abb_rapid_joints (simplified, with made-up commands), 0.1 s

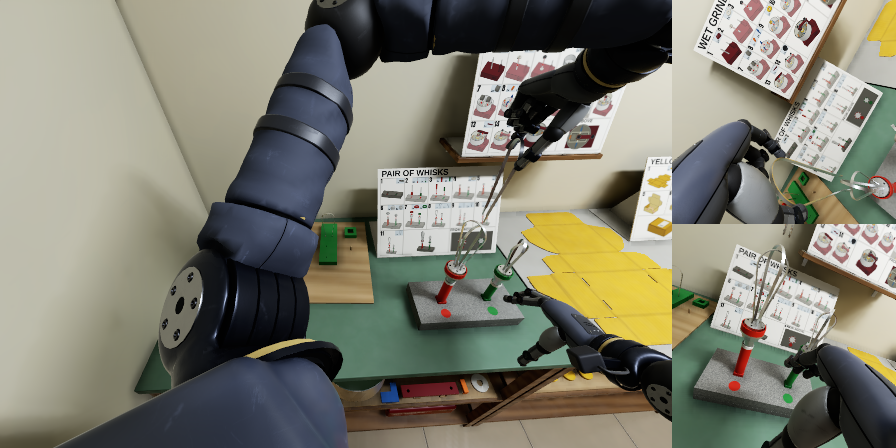R joints 61 21 -74 94 -117 44 -159, 523 109 188, -8 36 -93, 62 75 23, 96, tips 15 -12 123, 21 106 124, 4 106 125, -13 107 122, -28 104 102. L joints 133 35 -112 91 86 -108 81, 541 271 490, -18 19 -96, -72 -69 0, 38, tips 15 -11 124, 15 -82 125, 6 -45 63, -10 -42 56, -22 -42 51. Torso joints 741. Base. Head 61 42. Camera 91 71 680, 36 65 -67, 88 -48 0
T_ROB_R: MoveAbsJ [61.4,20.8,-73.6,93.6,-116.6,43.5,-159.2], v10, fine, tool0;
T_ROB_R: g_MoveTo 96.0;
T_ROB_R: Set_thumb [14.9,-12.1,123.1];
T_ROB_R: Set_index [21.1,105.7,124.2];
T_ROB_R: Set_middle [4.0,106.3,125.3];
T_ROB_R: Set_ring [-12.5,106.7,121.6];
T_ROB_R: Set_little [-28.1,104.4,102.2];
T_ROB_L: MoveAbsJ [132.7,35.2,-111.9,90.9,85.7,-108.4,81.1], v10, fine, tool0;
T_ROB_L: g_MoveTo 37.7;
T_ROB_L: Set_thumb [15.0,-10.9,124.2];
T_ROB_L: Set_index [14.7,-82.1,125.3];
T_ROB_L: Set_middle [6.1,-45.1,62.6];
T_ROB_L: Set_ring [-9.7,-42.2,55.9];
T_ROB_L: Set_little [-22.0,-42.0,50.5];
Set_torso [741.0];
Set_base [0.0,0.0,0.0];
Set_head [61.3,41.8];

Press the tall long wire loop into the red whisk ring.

T_ROB_R: MoveAbsJ [61.4,20.7,-73.6,93.5,-116.6,43.5,-159.2], v10, fine, tool0;
T_ROB_R: Set_thumb [14.9,-12.0,123.1];
T_ROB_L: MoveAbsJ [132.0,35.9,-118.6,96.7,86.1,-101.5,87.3], v300, fine, tool0;
T_ROB_L: g_MoveTo 22.4;
T_ROB_L: Set_thumb [15.5,-22.9,123.3];
T_ROB_L: Set_index [15.7,-70.4,124.4];
T_ROB_L: Set_middle [6.1,-44.3,63.3];
T_ROB_L: Set_ring [-9.8,-42.4,55.8];
T_ROB_L: Set_little [-21.6,-41.5,50.9];
